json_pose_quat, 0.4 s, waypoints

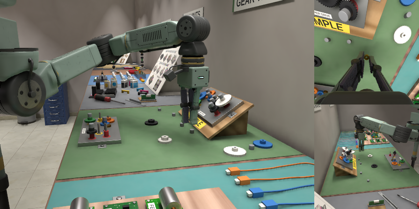R 684 -4 894, 1 0 -100, 21 -98 1, 13. Base. Camera 437 -672 1102, 21 95 -23, 98 -21 0
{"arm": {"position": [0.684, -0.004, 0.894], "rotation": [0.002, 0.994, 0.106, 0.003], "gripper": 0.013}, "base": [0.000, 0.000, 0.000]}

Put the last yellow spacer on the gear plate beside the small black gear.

{"arm": {"position": [0.546, 0.075, 0.905], "rotation": [0.003, 0.970, 0.242, -0.001], "gripper": 0.000}}
